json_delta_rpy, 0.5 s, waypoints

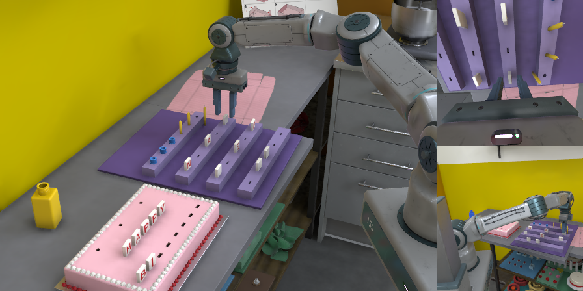R 399 -582 71, -1 0 -100, 88 -48 -1, 30. Base. Camera 599 847 804, -11 -86 -50, -99 13 0

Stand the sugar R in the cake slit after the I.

{"arm": {"position": {"x": -0.1, "y": 0.3, "z": -19.7}}, "base": {"forward": 0.1, "left": 0.0, "turn_left": 0.0}}
